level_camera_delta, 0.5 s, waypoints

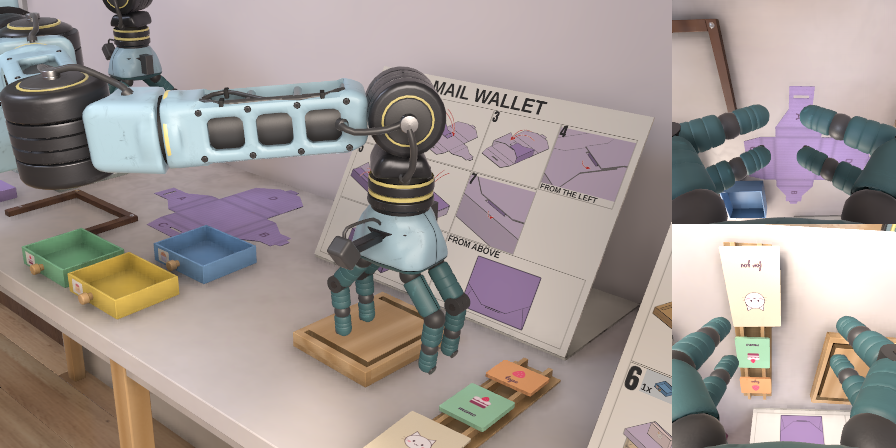R 57 404 704, -1 100 0, -76 -1 65, 84, tips 19 -50 131, 19 50 131, -19 50 131, -19 -50 131. L -343 388 1408, 0 100 0, 72 0 70, 20, tips 19 18 109, 19 -18 109, -19 -18 109, -19 18 109. Base. Camera 521, 0 38 92, 100 0 0

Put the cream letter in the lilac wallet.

R510552452500499499500t500500500i500500500m500500500r500500500 L500500500500500500501t500500500i500500500m500500500r500500500 B500500500
